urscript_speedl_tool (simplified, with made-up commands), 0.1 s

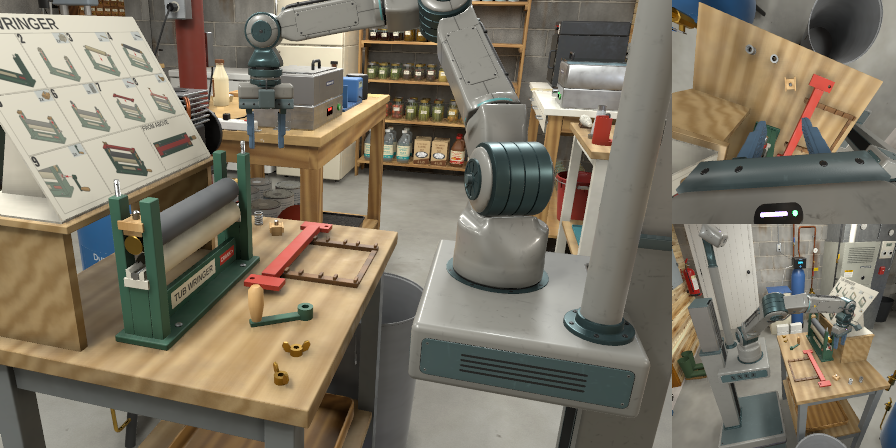R -143 240 1174, -1 100 0, 99 1 17, 50. Base. Camera 461, 1 34 94, 100 -2 0

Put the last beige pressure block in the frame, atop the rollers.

speedl(in_tool([0.092, 0.043, 0.273, 0.00, 0.00, 0.00]), a=5)
rq_move(139)
set_base([0.000, 0.000, 0.00])
